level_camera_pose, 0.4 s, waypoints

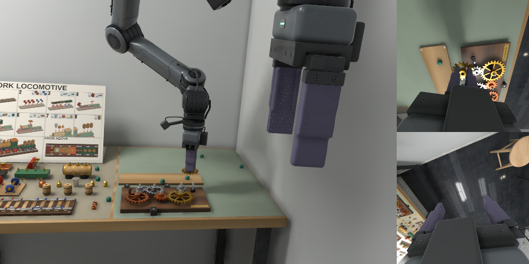R 103 100 356, 0 100 0, 2 0 -100, 94. L 7 428 1083, 0 100 0, -13 0 -99, 17. Base. Camera 514, 2 28 96, 100 -7 0
R526525339500600500502500400094 L502607521500600500487500401017 B500500500

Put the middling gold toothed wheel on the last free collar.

L505609513500600500487500401000
